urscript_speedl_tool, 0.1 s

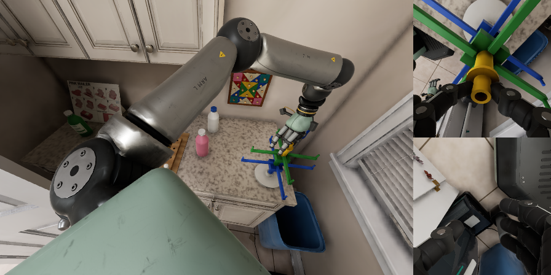R 236 1105 -304, -1 100 -1, -71 0 70, 40, tips 0 -30 145, 23 28 146, 0 28 146, -23 28 146. L 356 456 372, 1 99 -17, 93 5 37, 14, tips 0 16 144, 23 -77 145, 0 -15 146, -23 -78 145. Base. Head 45 48. Camera 1663, 0 74 67, 100 0 0

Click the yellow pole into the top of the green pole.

speedl(in_tool([0.000, 0.000, 0.000, 0.00, 0.00, 0.00]), a=5) # right
rq_move(174) # right
set_thumb([0.000, 0.000, 0.000]) # right
set_index([0.000, 0.000, 0.000]) # right
set_middle([0.000, 0.000, 0.000]) # right
set_ring([0.000, 0.000, 0.000]) # right
speedl(in_tool([-0.002, -0.003, -0.003, 0.00, 0.00, 0.00]), a=5) # left
rq_move(88) # left
set_thumb([0.000, 0.214, -0.012]) # left
set_index([0.000, 0.000, 0.000]) # left
set_middle([0.000, -0.237, 0.014]) # left
set_ring([0.000, 0.000, 0.000]) # left
set_base([0.000, 0.000, 0.00])
set_head([0.00, 0.00])
